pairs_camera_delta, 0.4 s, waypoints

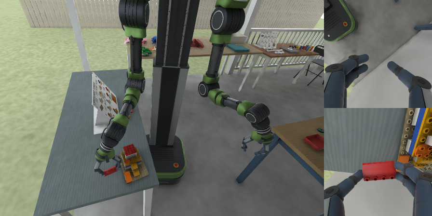R -272 320 806, 1 86 51, 86 -27 44, 57, tips 0 -35 145, 12 39 147, -12 39 147. L 468 223 815, -8 76 64, 84 40 -37, 38, tips 0 28 146, 12 -27 146, -12 -27 147. Base. Camera 879, 8 -76 -65

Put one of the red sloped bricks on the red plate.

R: position x=+71 y=-101 z=+53 rotation rx=+0.0 ry=+3.3 rz=+2.4 grip=-15 thumb thumb_x=+0 thumb_y=+25 thumb_z=-7 index index_x=+0 index_y=-22 index_z=-4 middle middle_x=+0 middle_y=-23 middle_z=-4 | L: position x=+0 y=+0 z=+0 grip=-1 thumb thumb_x=+0 thumb_y=+0 thumb_z=+0 index index_x=+0 index_y=+1 index_z=+0 middle middle_x=+0 middle_y=+1 middle_z=+0 | base forward=+0 left=+0 turn_left=+0.0
